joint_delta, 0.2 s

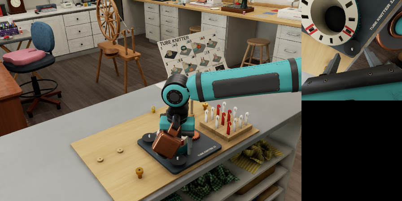R joints -37 -7 109 0 78 -95, 474 314 81, 0 0 -100, -73 -68 0, 70. Camera -82 839 674, 71 -54 -46, -63 -78 -5

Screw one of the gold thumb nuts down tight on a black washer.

R479526454500521452500
